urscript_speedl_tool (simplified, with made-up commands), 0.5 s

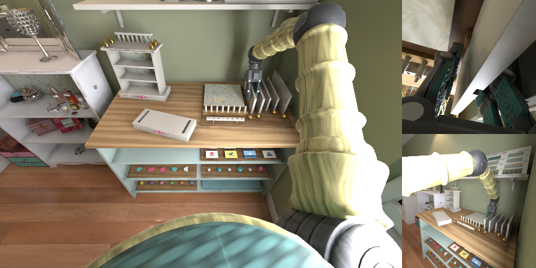R 300 543 819, -2 87 -50, 100 0 -4, 28. Base. Camera 615, 0 73 69, 100 0 0

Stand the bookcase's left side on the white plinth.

speedl(in_tool([-0.001, -0.001, 0.000, 0.00, 0.00, 0.00]), a=5)
rq_move(255)
set_base([0.000, 0.000, 0.000])
